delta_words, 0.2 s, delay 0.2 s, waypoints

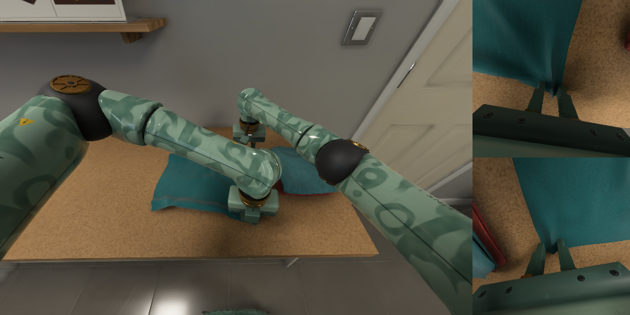R 44 433 449, -1 100 0, -100 -1 0, 23. L 38 433 187, 0 100 0, 99 0 -11, 24. Base. Head 0 46. Camera 1266, 0 72 70, 100 0 0

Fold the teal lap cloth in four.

R left 3 down 4 away 1 tipleft 1 close 10 L left 3 down 3 away 1 ccw 1 close 11 B500500500 E501497
